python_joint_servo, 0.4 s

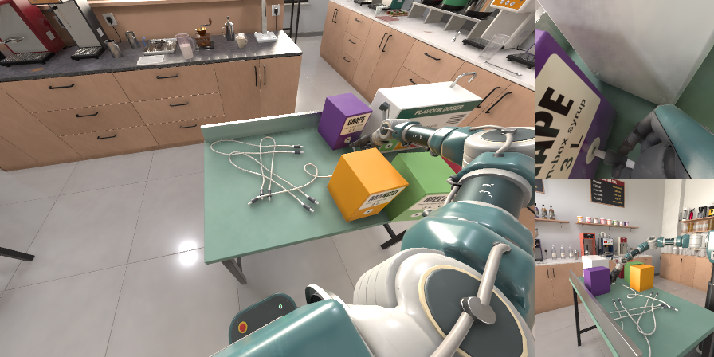R joints 87 77 -122 59 -70 31 -94, 530 -642 48, 58 41 -70, -1 -86 -51, 1, tips 14 35 124, 16 59 125, 7 45 63, -10 43 56, -22 42 51. Torso joints 757. Base. Camera 121 -37 611, 56 -24 -80, -40 -92 0
arm.servo_j([1.527, 1.349, -2.124, 1.024, -1.221, 0.540, -1.633])
arm.gripper.move(0.001)
arm.move_thumb(0.014, 0.035, 0.124)
arm.move_index(0.016, 0.059, 0.125)
arm.move_middle(0.007, 0.045, 0.063)
arm.move_ring(-0.010, 0.043, 0.056)
arm.move_little(-0.022, 0.042, 0.051)
torso.move(0.757)
base.move(0.000, 0.000, 0.000)

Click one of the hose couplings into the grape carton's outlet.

arm.servo_j([1.538, 1.385, -2.125, 1.065, -1.255, 0.536, -1.616])
arm.gripper.move(0.000)
arm.move_thumb(0.017, 0.049, 0.120)
arm.move_index(0.018, 0.047, 0.121)
arm.move_middle(0.007, 0.045, 0.062)
arm.move_little(-0.021, 0.042, 0.051)
base.move(0.000, 0.000, 0.001)
